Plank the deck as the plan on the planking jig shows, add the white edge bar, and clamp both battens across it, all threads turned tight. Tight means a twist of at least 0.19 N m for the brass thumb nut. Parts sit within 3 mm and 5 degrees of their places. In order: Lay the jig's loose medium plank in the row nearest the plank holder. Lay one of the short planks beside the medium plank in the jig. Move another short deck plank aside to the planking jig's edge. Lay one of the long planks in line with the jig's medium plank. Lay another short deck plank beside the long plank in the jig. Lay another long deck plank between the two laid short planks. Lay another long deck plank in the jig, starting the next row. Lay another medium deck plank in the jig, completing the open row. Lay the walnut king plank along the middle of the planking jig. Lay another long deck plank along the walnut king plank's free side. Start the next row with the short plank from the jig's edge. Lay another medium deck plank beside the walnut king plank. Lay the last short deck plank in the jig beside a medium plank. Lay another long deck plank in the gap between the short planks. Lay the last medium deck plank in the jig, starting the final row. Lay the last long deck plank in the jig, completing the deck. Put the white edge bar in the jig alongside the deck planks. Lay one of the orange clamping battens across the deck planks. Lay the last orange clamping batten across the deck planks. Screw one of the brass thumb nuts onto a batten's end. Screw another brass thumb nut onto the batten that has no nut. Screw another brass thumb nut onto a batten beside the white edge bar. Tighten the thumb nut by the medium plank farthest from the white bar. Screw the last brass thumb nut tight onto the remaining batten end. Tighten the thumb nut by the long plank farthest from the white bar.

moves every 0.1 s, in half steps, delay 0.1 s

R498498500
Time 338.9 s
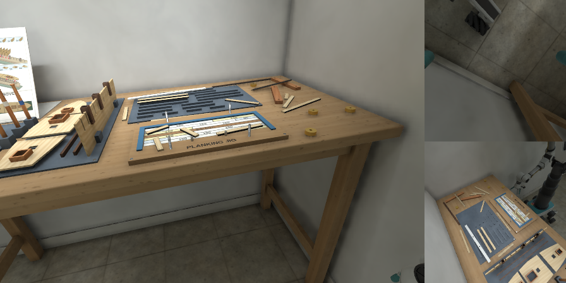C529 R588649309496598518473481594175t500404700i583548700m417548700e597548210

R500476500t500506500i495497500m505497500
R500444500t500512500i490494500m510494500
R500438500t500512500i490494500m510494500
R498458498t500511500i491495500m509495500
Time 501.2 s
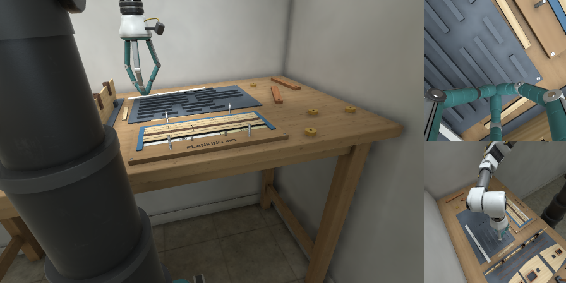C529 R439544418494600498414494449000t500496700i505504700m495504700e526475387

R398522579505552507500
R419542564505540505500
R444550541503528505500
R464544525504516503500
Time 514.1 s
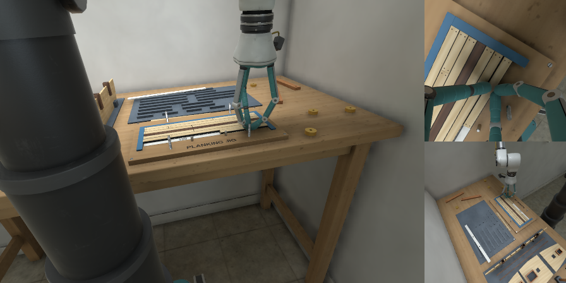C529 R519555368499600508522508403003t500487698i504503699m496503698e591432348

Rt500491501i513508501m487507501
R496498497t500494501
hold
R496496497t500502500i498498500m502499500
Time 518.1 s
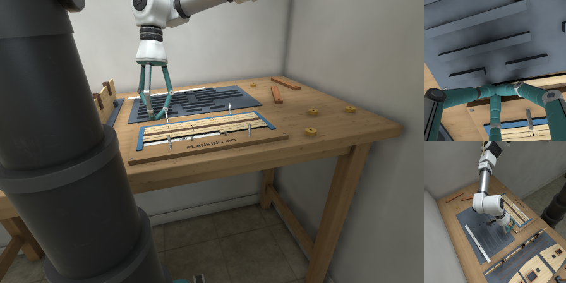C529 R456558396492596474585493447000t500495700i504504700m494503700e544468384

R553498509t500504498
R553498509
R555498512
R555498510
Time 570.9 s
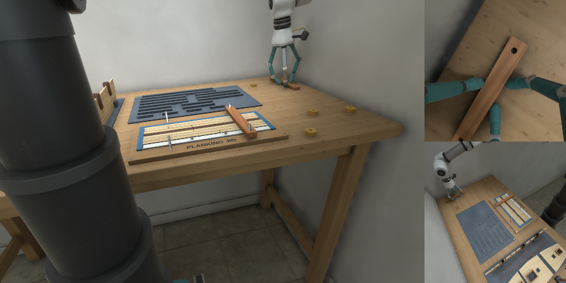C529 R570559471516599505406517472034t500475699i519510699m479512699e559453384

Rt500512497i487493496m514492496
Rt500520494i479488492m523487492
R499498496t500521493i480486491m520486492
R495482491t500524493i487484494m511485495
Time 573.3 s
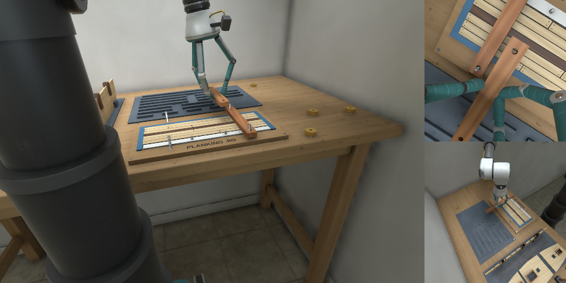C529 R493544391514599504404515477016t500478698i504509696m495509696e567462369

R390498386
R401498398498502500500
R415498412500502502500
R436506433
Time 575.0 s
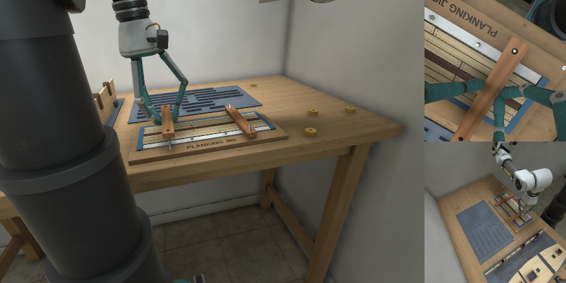C529 R468548364509599505403510478016t500478698i504509696m495509696e550479367

R498520498
R498522498
R498522498
R498518498
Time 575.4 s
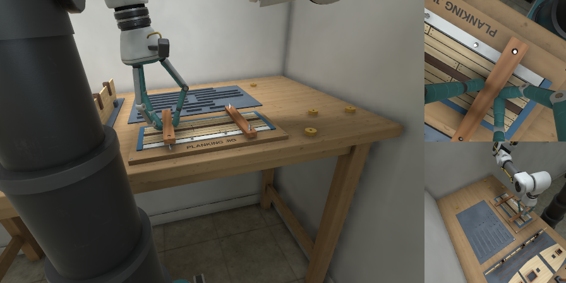C529 R468552364509599505403510478016t500478698i504509696m495509696e550480366

R498510498
R498504498
hold
hold
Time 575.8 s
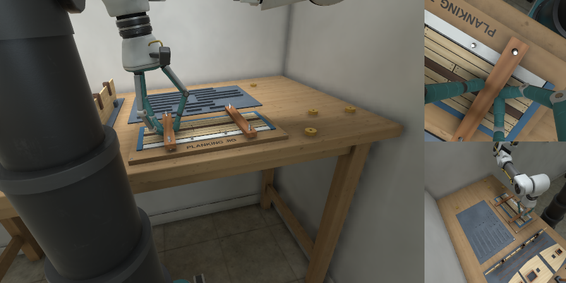C529 R468554364509599505403510478016t500478698i504509696m495509696e550480366

hold
Rt500519495i490488494m509489494
R498496498t500509498i502495499m498496499
Rt500497501i516503503m485503503
Rt500493501i521506503m480506503
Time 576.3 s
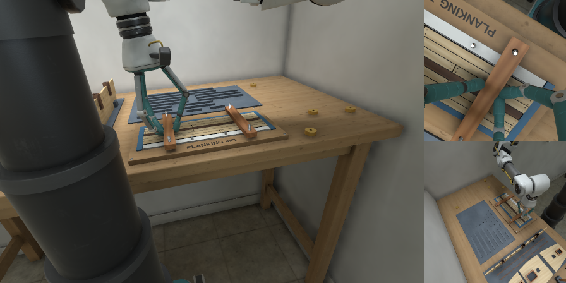C529 R468554364509599505403510478021t500477699i508510697m491510697e550480366

Rt500493501i521505503m480505503
Ri510503501m491503501
Ri502501500m498500500
Ri498500500m501500500
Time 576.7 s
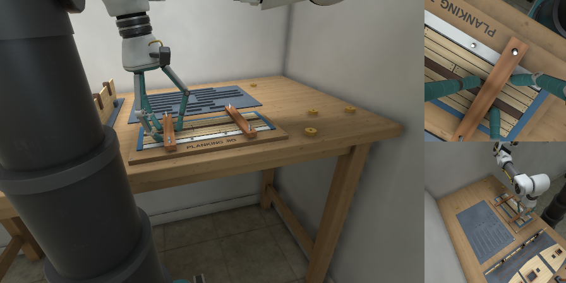C529 R468554364509599505403510478047t500470699i526515700m474515699e550480366

hold
Rt500501500m501500500
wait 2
R496480497t500504500i496498500m504498500
R500460498500498500500e508484515
R525444505500484500500i497498499
R561444514500466500500t500509498i489494497m510494497
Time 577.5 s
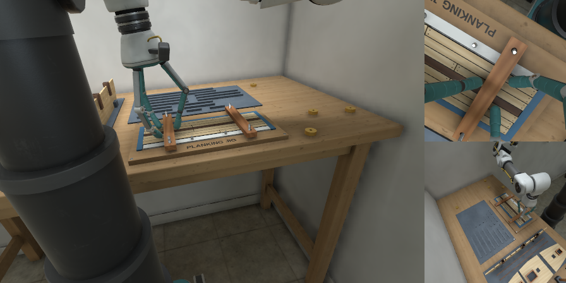C529 R468550364508599505403509477039t500474699i522513699m477513699e552478368

R601460526500442502500t500501500i500499500m501499500
R631480534498420502500t500498501
R642492538496404501500i505503502
R640496539496398501500
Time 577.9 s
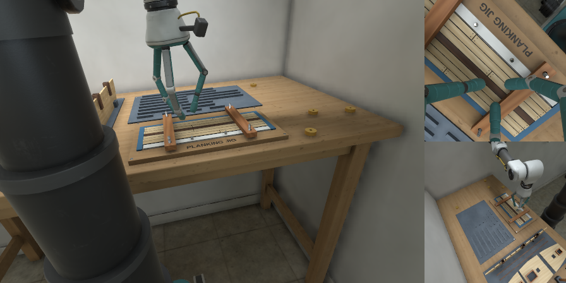C529 R486544369505600507418509443035t500476700i521512699m479512699e573456364

R632496538496394501500
R626496537496392501500
R622496535496392499500
R620498535496392499500
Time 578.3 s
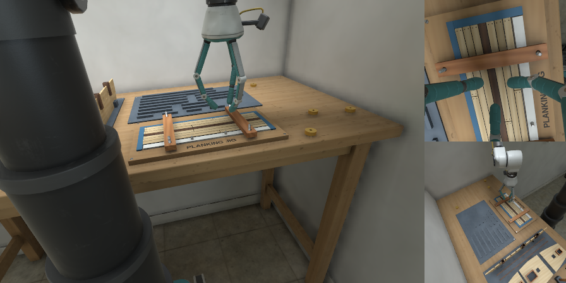C529 R510544377500600506468505405037t500475700i522513700m479512699e589431353

R618498534498392500500
R620498537498392500500
R622498537498392498500
R626498537499392496500
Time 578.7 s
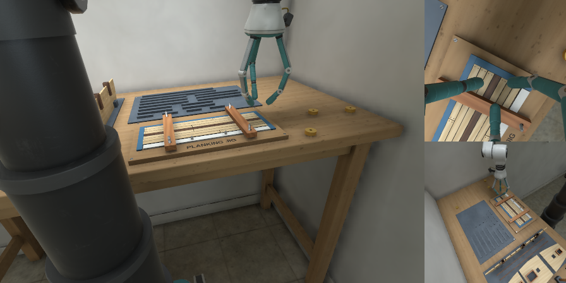C529 R531544383497600503532503405037t500475700i522513700m479512699e594416344

R634498538499392496500
R636498539499396496500
R624512535501412496500
R603526530500430498500
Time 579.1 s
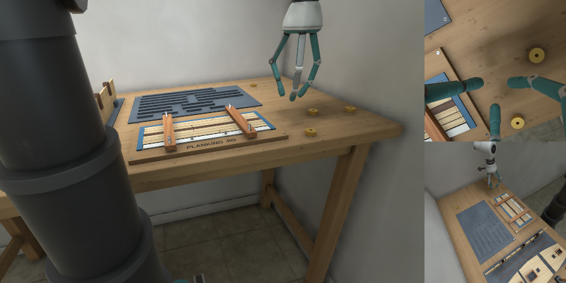C529 R555544390499600500582501443037t500475700i522513700m479512699e595409339

R574538520500450498500
R545538512500468498500
R520526505
hold
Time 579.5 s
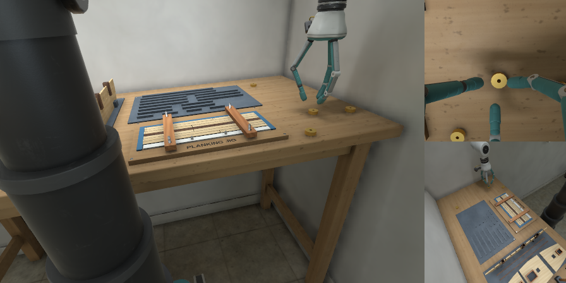C529 R568551394499600500595500469037t500475700i522513700m479512699e595412341

hold
hold
hold
hold
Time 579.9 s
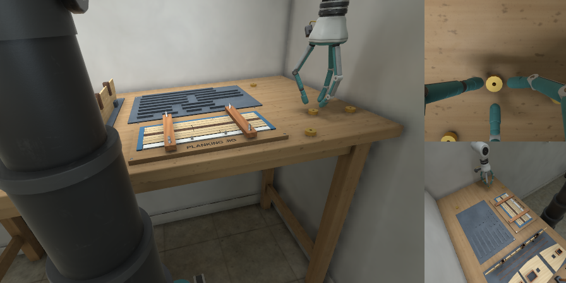C529 R568552394500600500595500470037t500475700i522513700m479512699e595412341

hold
hold
R496496497500498500500
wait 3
R498506498
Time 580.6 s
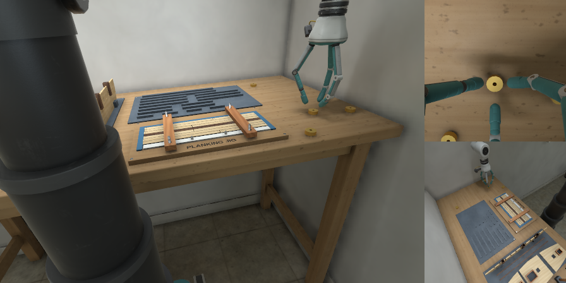C529 R568552394500600500596500471037t500475700i522513700m479512699e595412341

R496514497
R496522497
R496524497
R496524497
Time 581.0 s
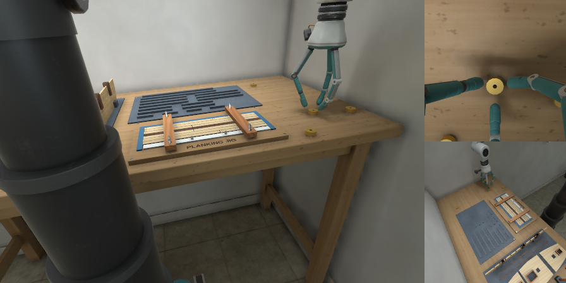C529 R568555394500600500596500471037t500475700i522513700m479512699e594415342

R496518497
R498512498
R498508498
hold
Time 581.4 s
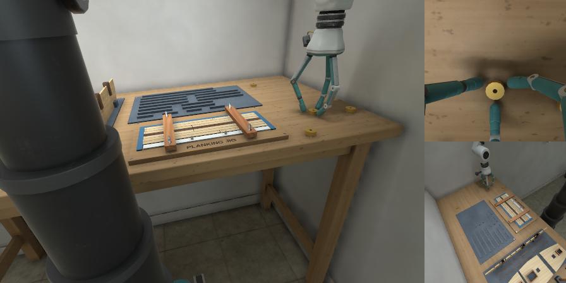C529 R568558395500600500596500471037t500475700i522513700m479512699e594417343

hold
hold
Rt500504500i497498500m502499500
Rt500506500i495497500m504498500
Rt500506500i495497500
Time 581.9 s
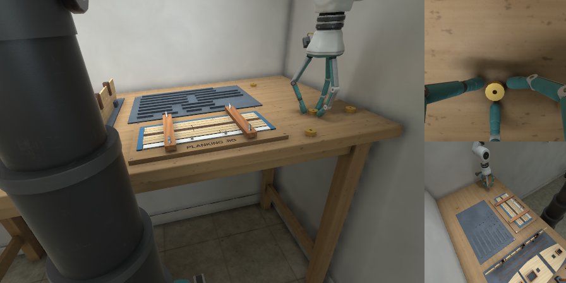C529 R568559395500600500596500471031t500479700i519511700m481511699e594417343

Rt500506500i495497500m504498501
Rt500506500i495497500m504498501
Rt500502500i495497500m504497500
Rt500503499i497498499m503498499
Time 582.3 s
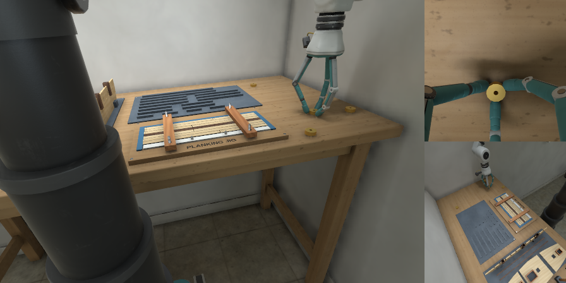C529 R568558395500600500596500471022t500484700i515509701m484509700e594417343

Rt500508497i492494496m509495496
Rt500513495i486491494m514493494
Rt500514495i483489493m516491494
R496494497i482489493
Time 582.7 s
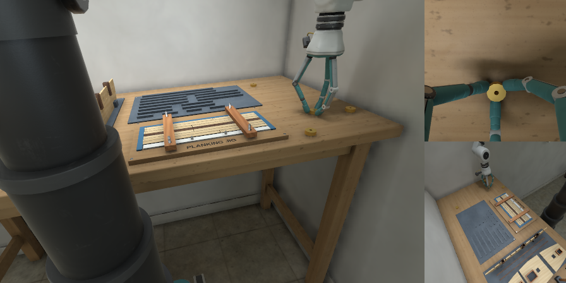C529 R568559395500600500596500471020t500486699i515509700m486509699e594417343

R492478497500498500500t500512496
R486458498500488500500i483490493
R468434500500460500500
R448422499500430500500
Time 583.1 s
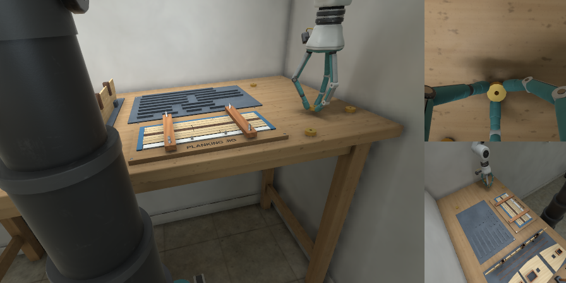C529 R566553395500600500598500479019t500486699i515509700m486508699e595414342

R427434500500406500500
R413458500500394500500
R409482502500388500500
R411492504500388500500
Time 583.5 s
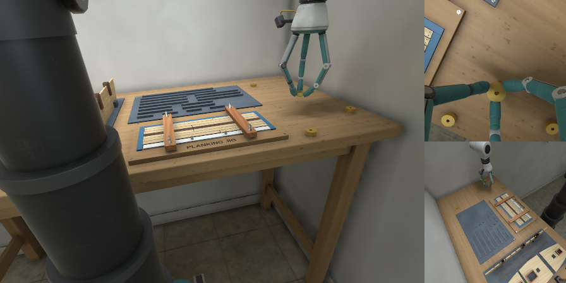C529 R552544395500600500592500539019t500486699i515509700m486508699e594413342

R413496502500388500500i483489493m516492494
R415498503500388500500
R415498501500386500500
R413498500500386500500e485542534
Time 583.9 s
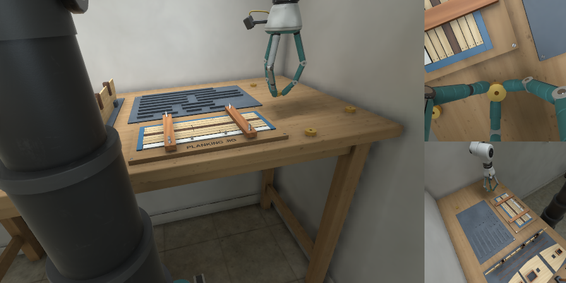C529 R537544396500600500546500589019t500486699i515509700m486509699e593421347

R411496502500386500500
R405496501500388500500
R401498503500392500500
R401500503500400500500
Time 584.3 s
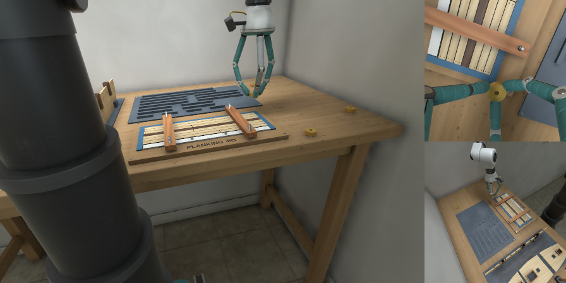C529 R521544396500600500480500598019t500486699i515509700m486509699e588430355

R415506501500422500500
R437512500500448500500
R464512497500474500500
hold
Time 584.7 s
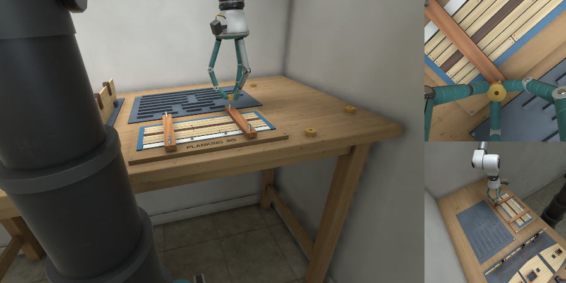C529 R509546397500600500445500583019t500486699i515509700m486509699e583439362

hold
hold
R498498498500500500500
Ri483488493m516493495
R498498498
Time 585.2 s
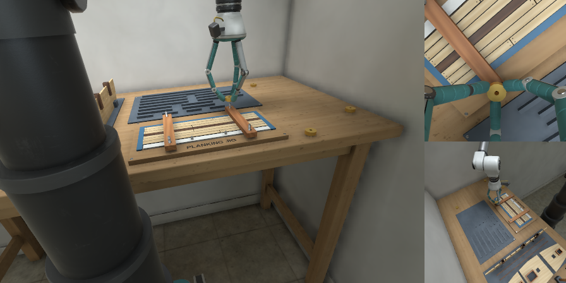C529 R509547397500600500444500583019t500486699i515509700m486509699e583439362

R501500496
R503504496
R503506496
R500508498
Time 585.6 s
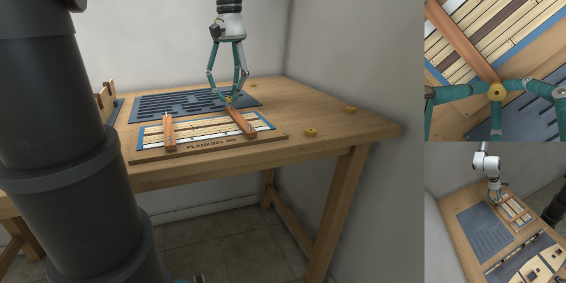C529 R509547397500600500444500583019t500486699i515508700m487509699e583439362

R498508498
Ri482490492m515491494
hold
hold
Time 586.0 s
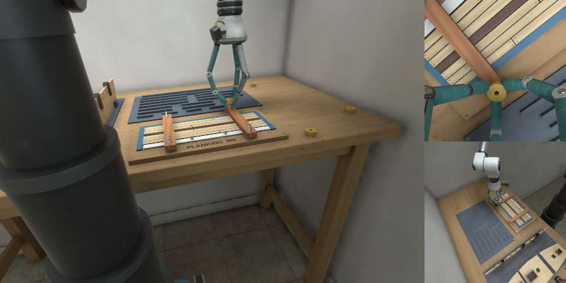C529 R509548397500600500444500583019t500486699i515508699m486509699e583439362

R496502499
R494500499
hold
R496502499
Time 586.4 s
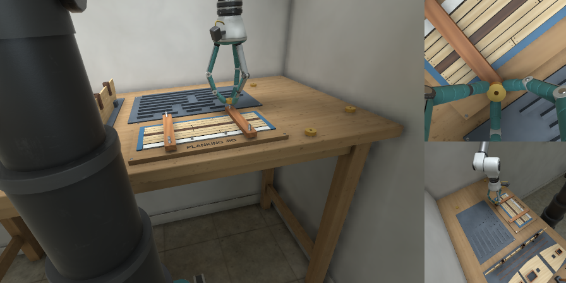C529 R509548397500600500444500583019t500485699i515509699m486508699e582440362

hold
hold
hold
R498500498
R498504498
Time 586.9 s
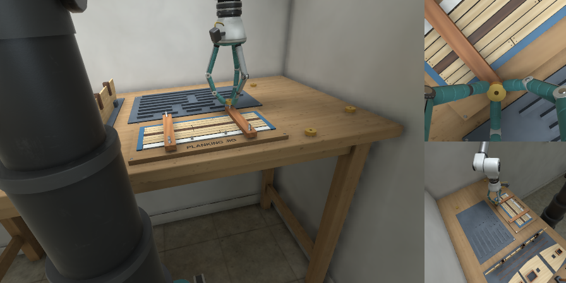C529 R509549397500600500444500583019t500485699i515509699m486508699e582440362

R498506498
R498508498
R498506498
R498504498500506500500
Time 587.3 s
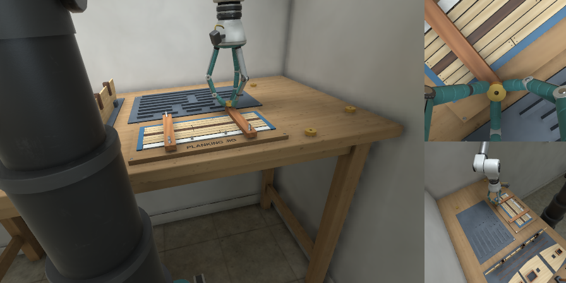C529 R509551397500600500444500583019t500485699i515509699m486508699e582441363

R499500496500546500500
R499498494500592500500
R499498494500626500500t501512497i481491494m514492495
R499498494500638500500
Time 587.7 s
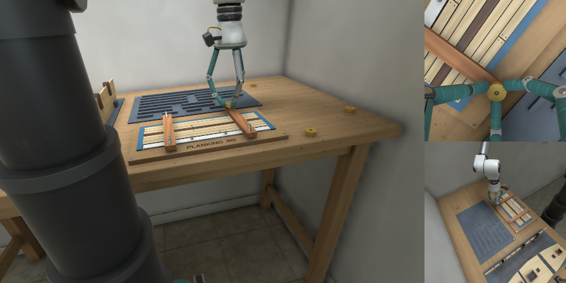C529 R509551397500600500485500599019t500486699i515509699m487509699e582442362

R497498495500640500500
R497498495500640498500e503502496
R496498497500640498500
R498498498500642500500
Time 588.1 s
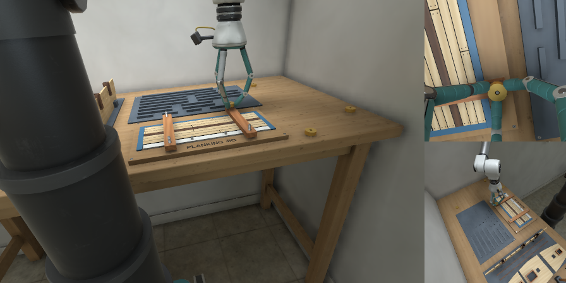C529 R508551396500600500564500577019t500486699i516509700m487510699e582443361

R498498498500642500500t501511496m513490494
R498498498500642500500
R498498498500640500500
R498498498500640500500
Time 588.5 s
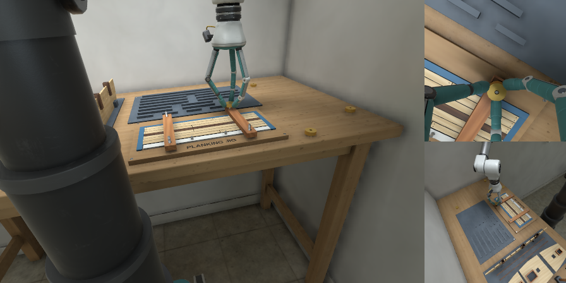C529 R508551397500600500600500501019t500485699i516508700m487509699e582445360

R498498498500640498500
R498498498500642498500t501512496i480492493m512492496
R498498500500642500500
R498498498500642500500
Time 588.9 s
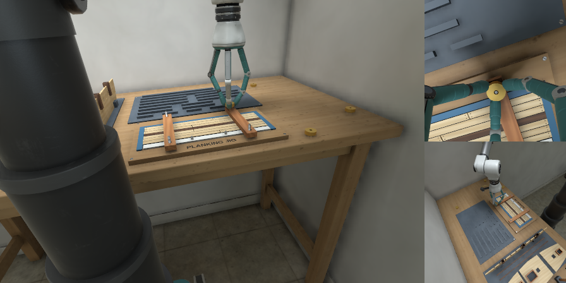C529 R508551397500600500566500425020t500485699i515508700m486508699e582447358

R500498498500640500500
R500498498500640500500
R500498498500640500500
R500498498500642500500e501504492
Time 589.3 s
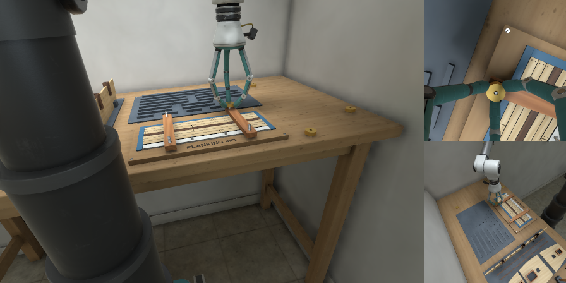C529 R508551397500600500487500401020t500485699i514509699m485508700e582449356

R500498498500642500500
R500498498500642500500t501512496i482490492m515493494
R501498496500640500500
R501498496500640500500
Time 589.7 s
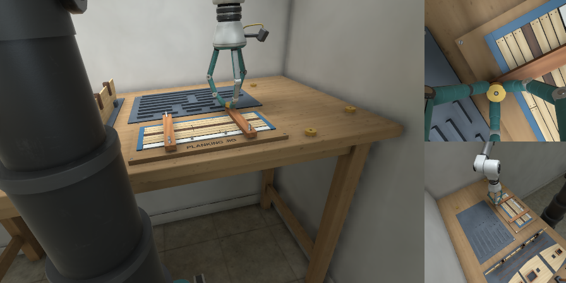C529 R509551397500600500416500445019t500485699i514509699m485508699e582451354

R501496496500640500500
R501496496500634500500
R500496498500594500500
R498498498500548500500
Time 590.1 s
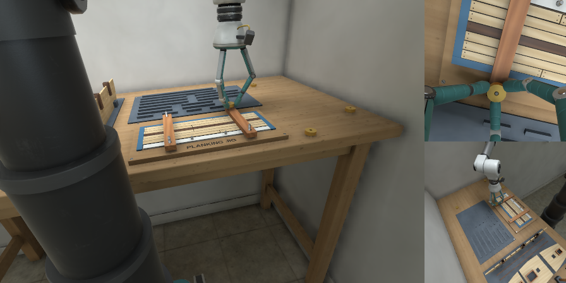C529 R509551397500600500402500519020t500486699i514510699m485509699e582453352

Rt501511496i483489493
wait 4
R500496498
hold
hold
Rt500505499i491494497m508496498
Rt500499500i500499500m500499500
Ri501500500m499500500
Rt500498500i501500500m499500500
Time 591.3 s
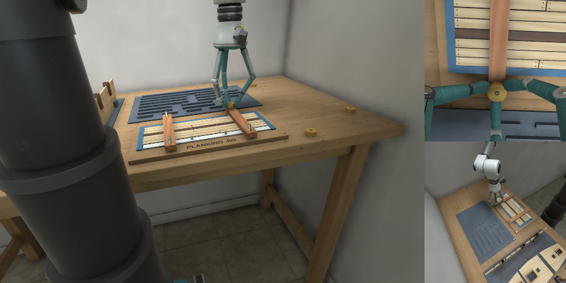C529 R509551397500600500403500526024t500484699i517511700m484510700e582454352

Rt500498500i501501500m498501500
Rt500497500i501501500m498501500
Rt500494500i504502499m496502499
Rt500494500
Ri502500500m498501500
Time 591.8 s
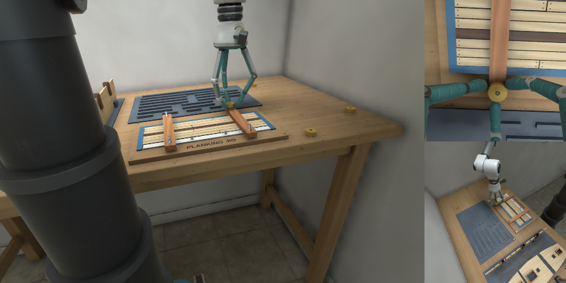C529 R509551397500600500403500526033t500478699i520512699m481512699e582454352

hold
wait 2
R497498495500476500500
R497498495500432500500
R495498495500390500500
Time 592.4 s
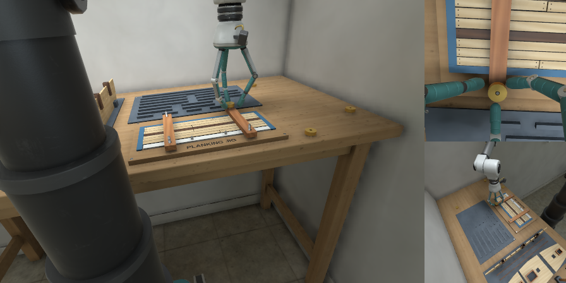C529 R509551397500600500402500518034t500477699i520512700m480512699e582453352

R496498497500370500500m499500500
R496498499500364500500
R498498498500362500500
R498498498500360500500
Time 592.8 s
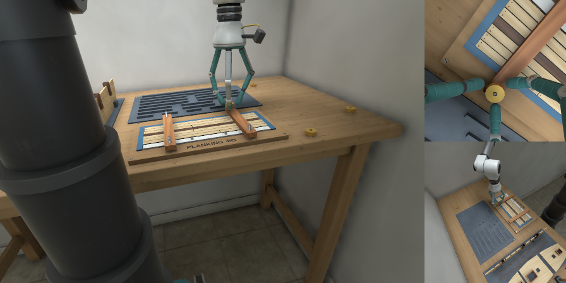C529 R509551397500600500417499444035t500477699i520512700m479512699e582451354

R498498498502360500500
R498498498502362500500
R498496498502362500500
R498496498500362500500e505478511
